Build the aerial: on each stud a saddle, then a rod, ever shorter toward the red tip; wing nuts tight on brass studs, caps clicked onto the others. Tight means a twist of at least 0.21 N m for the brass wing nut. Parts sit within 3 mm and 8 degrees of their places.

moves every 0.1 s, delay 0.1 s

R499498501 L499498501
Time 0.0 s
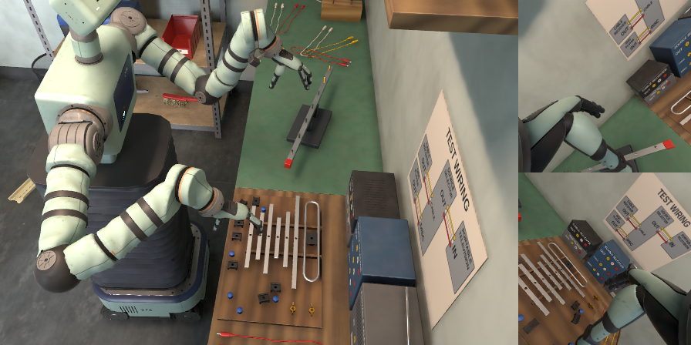C549 R490720395500600500600500498081t513490603i518589604m503590605e406693355 L525696497500600500400500502081t513510603i518411604m503411605e464713515

R499495502
R500490503
R502481506 L498499502
R504470510
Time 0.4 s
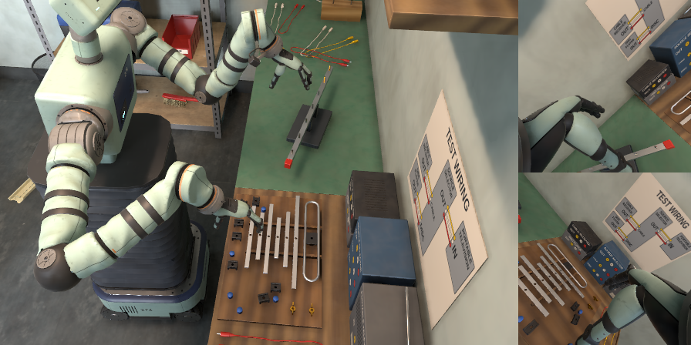C549 R491718396500600500600500498081t513490603i518589604m503590605e407691355 L525696497500600500400500502081t513510603i518411604m503411605e465712515

R506460513e517472502
R508453514e521470505
R508449515e524474507
R508448516e528481509
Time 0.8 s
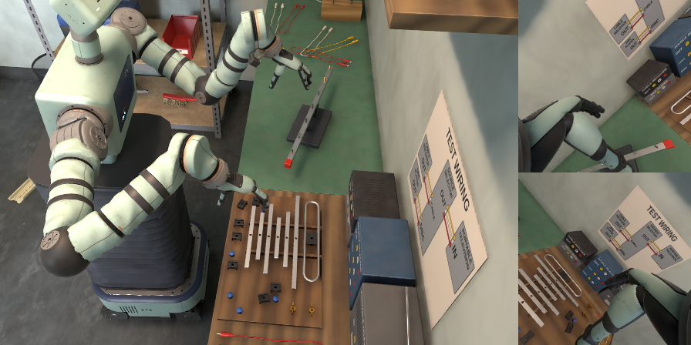C549 R494700401499600500600501497081t513490603i518589604m503590605e414679356 L525696497500600500400500502081t513510603i518411604m503411605e465713515

R508449516e532487511
R508448516e533487513
R508448516e533483516
R508449517e532481518
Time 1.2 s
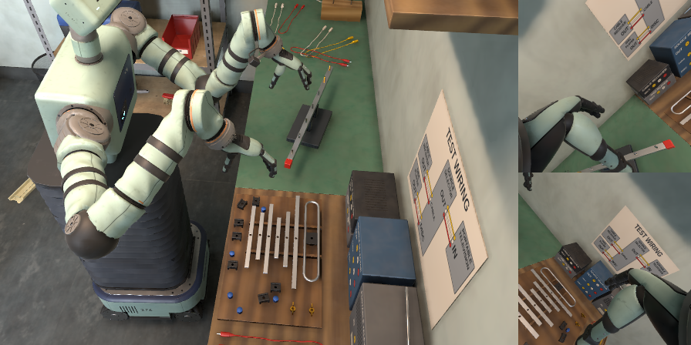C549 R498678407499600500600501497081t513490603i518589604m503590605e427670360 L525696497500600500400500502081t513510603i518411604m503411605e464713515

R508448517e530478520
R508448516e527473523
R507449516e525473525
R507449516
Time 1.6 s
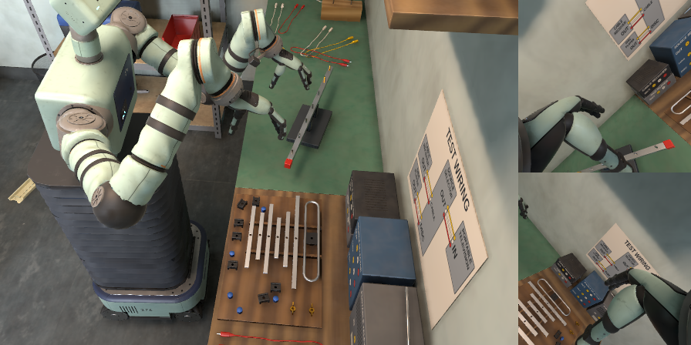C549 R502656413499600500600501498081t513490603i518589604m503590605e440660369 L525696497500600500400500502081t513510603i518411604m503411605e464712515

R507452515
R506458514
R503468511
R501479507
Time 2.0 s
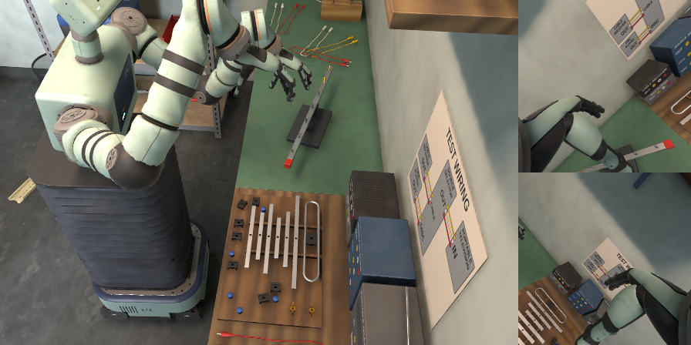C549 R506637419499600500600501498081t513490603i518589604m503590605e448647380 L525696497500600500400500502081t513510603i518411604m503411605e464713515

R500489503
R500495502
R499498501
hold
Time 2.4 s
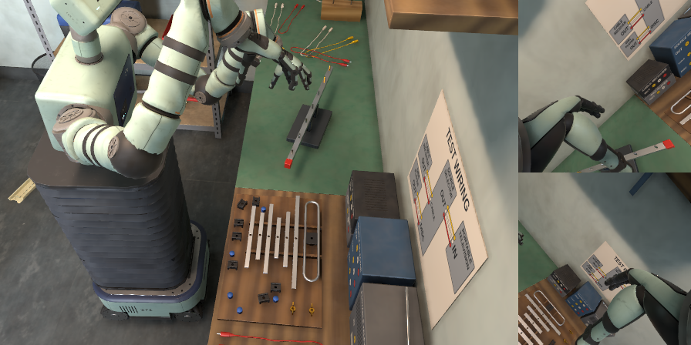C549 R507633420500600500600501498081t513490603i518589604m503590605e449643384 L525696497500600500400500502081t513510603i518411604m503411605e464713515

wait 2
R498498502
R498497503
hold
R498497502
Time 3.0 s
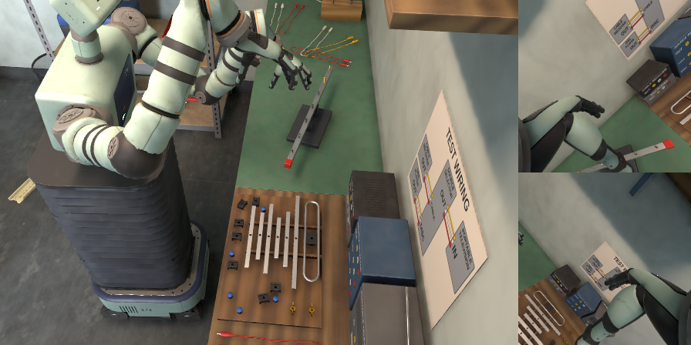C549 R506633421500600500600500498081t513490603i518589604m503590605e449643384 L525696497500600500400500502081t513510603i518411604m503411605e464713515

hold
hold
hold
R499501501 L499501501
R500507501e503509499 L499507501e502508501
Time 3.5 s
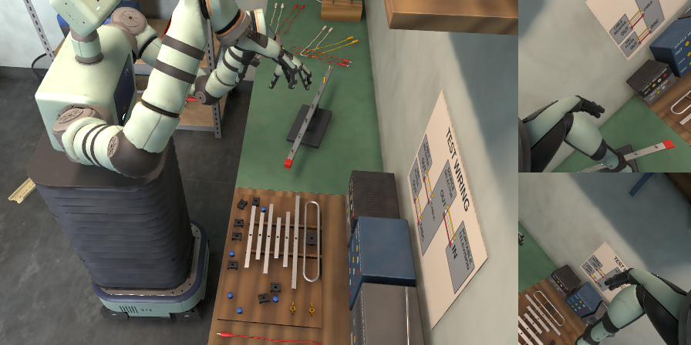C549 R506633421500600500600500498081t513490603i518589604m503590605e448642384 L525696497500600500400500502081t513510603i518411604m503411605e464713515

R500514502e504515499 L500513501e503516497
R501519501e506521499 L501520501e503522493
R502523501e506524498 L503528501500500502500e503527495
R501525501500500501500e505525496 L505538501500500503500e504532501
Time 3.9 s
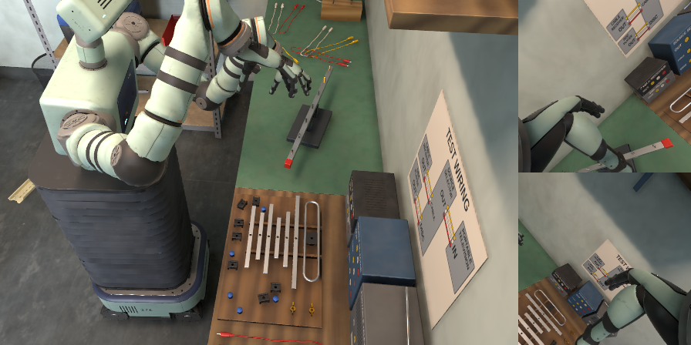C549 R507640421500600500600500498081t513490603i518589604m503590605e450649383 L525703497500600500400500502081t513510603i518411604m503411605e465719513

R499522501e505523497 L505538501500500503500e505532503
R498518502e505521498 L504533501500500503500e506529502
R498518502e506522499 L504533501500500503500e506528502
R498518502e506522499 L505535501500500503500e506530503
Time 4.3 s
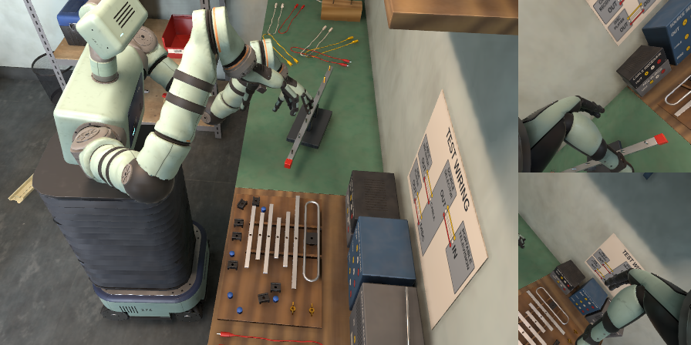C549 R508651420499600500600501498081t513490603i518589604m503590605e451659381 L528720497494600500400494502081t513510603i518411604m503411605e466733513

R499518501e506522499 L506537501500500503500e506531503
R499519501e506522499 L506537501500500504500e506531502
R498518501e506522499 L505537501500500504500e506531502
R498518501e506522499 L505539501500500503500e506532503
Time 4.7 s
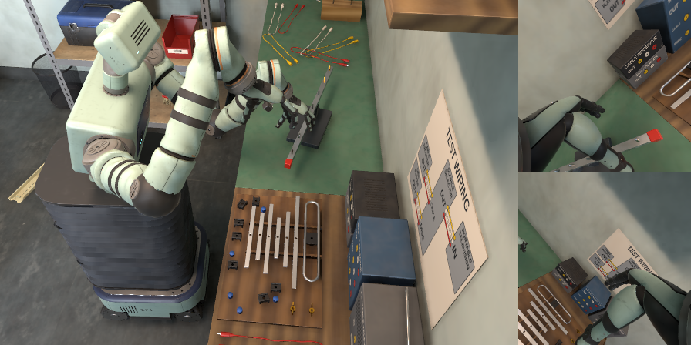C549 R508660421499600500600501498081t513490603i518589604m503590605e453668380 L531737497489599501401489502081t513510603i518411604m503411605e468747513

R498518502e506522499 L505540501500500503500e506533504
R498516502e507521500 L504538501500500504500e506532502
R497516501e506521500 L504538501500500504500e506532502
R496515501e506521500 L504537501500500504500e506532501
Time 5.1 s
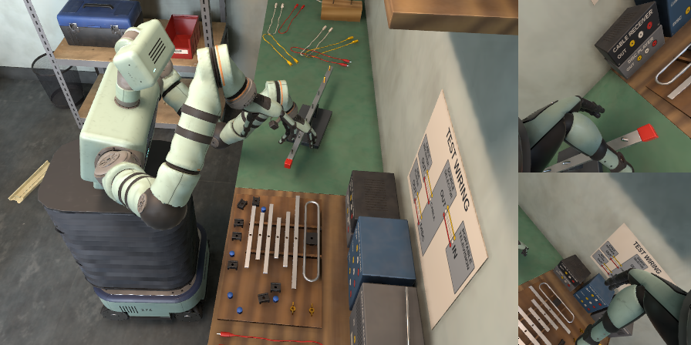C549 R508670421499600500600501498081t513490603i518589604m503590605e455680379 L533757497482598501402482502081t513510603i518411604m503411605e471765513

R495510501500500499500e506518502 L503530501499500503500e506528496
R495504501e504512503 L501518501499500502500e505519495
R495498502
hold
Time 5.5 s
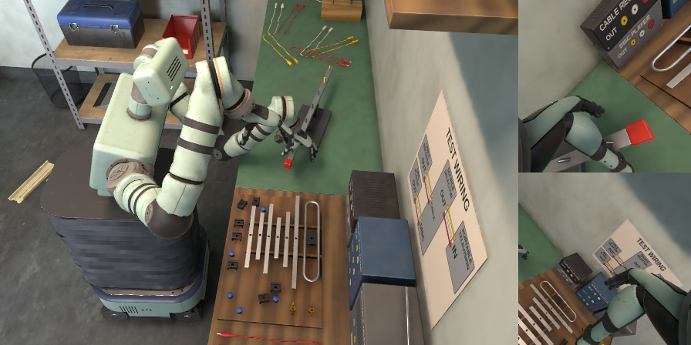C549 R507674420500600500600500497081t513490603i518589604m503590605e456685380 L535769497478598500402478502081t513510603i518411604m503411605e472773511

L497499501
R499500501
hold
B499499498
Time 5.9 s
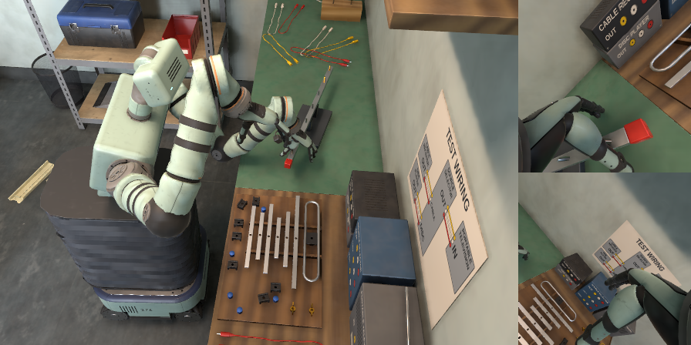C549 R506673421500600500600500497081t513490603i518589604m503590605e456684380 L534769497478598500402478502081t513510603i518411604m503411605e472773511

B492493489
B480484474
L495495497501500499500 B469476460
B461470449
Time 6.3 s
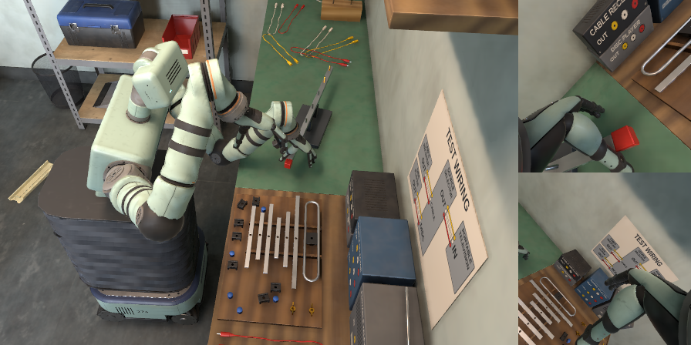C549 R501674415499600500600501494081t513490603i518589604m503590605e447684374 L532770489478597500403478506081t513510603i518411604m503411605e468773504

B456467444
L499500501 B456467444
B461470449
B470476459
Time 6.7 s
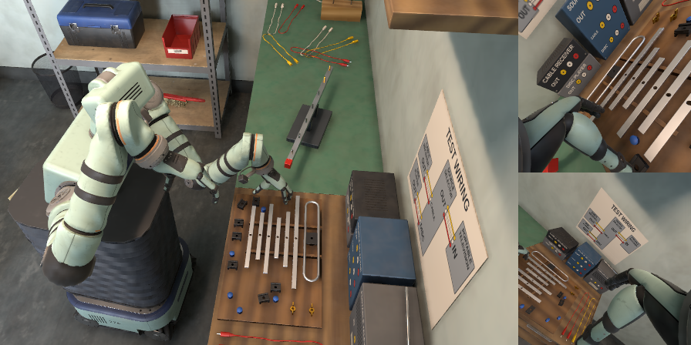C549 R465674382500600501597500477081t513490603i518589604m503590605e408684353 L509769451479598505405479522081t513510603i518411604m503411605e451773478

B480484474
B492493489
hold
hold
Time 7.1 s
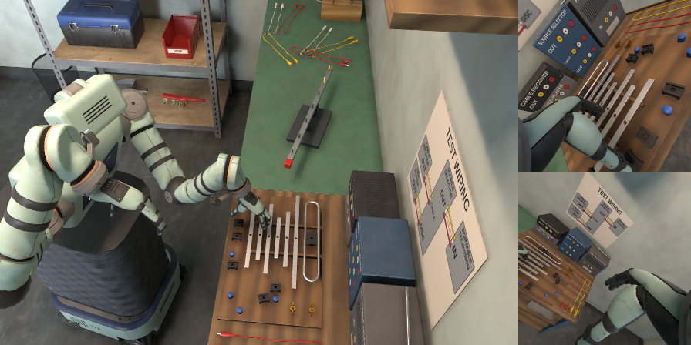C549 R446673369500600501595500469081t513490603i518589604m503590605e388684345 L495769434480598507407479530081t513510603i518411604m503411605e441773466

hold
hold
hold
hold
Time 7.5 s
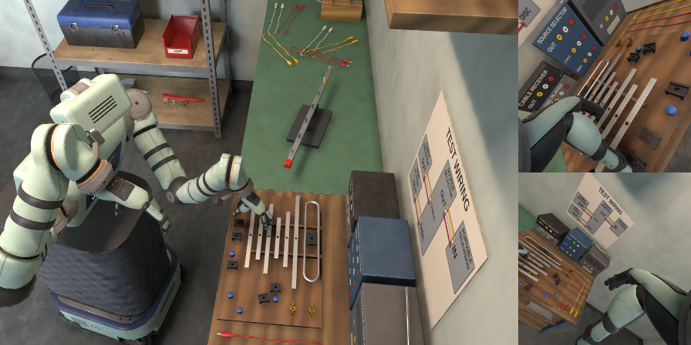C549 R447674369500600500595500469081t513490603i518589604m503590605e388684344 L496769434480598507407479530081t513510603i518411604m503411605e440773466

hold
R500498502 L500498501
L499492498499500498500
L500481493497500494500
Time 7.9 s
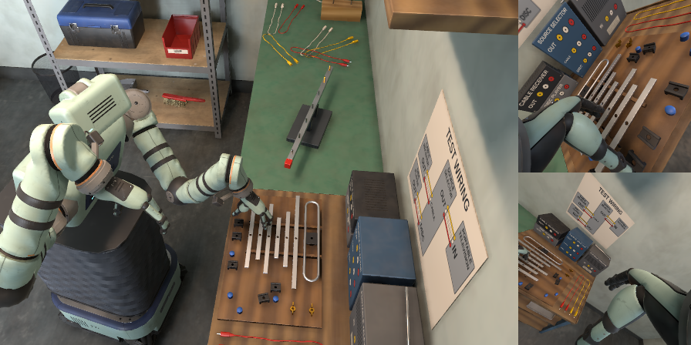C549 R448674369500600500595500469081t513490603i518589604m503590605e388684344 L497769434480598507407478530081t513510603i518411604m503411605e440773466

L501467487494500489500e518492508
L498454479491501485500e526486512
R500499502 L493445473490502483500e531480514
L484440468488504481500e535473516
